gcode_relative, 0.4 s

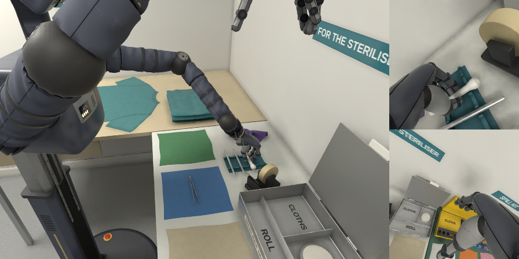R 596 -188 1512, 0 0 -100, 100 0 0, 96, tips 15 -12 123, 21 106 124, 4 106 125, -13 107 122, -28 104 102. L 671 209 875, 0 0 -100, -97 -23 0, 9, tips 15 -34 124, 21 -58 126, 4 -58 126, -13 -57 123, -28 -53 110. Base. Camera 496 -663 1611, -6 83 -56, 100 6 -1

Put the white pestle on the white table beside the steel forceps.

T2 G91 G1 X-0.7 Y0.1 Z15.3 A0.0 B0.0 C0.0 S0.0
T2 M100 (thumb) 0.4 0.4 1.0
T2 M100 (ring) -0.5 0.1 -1.0
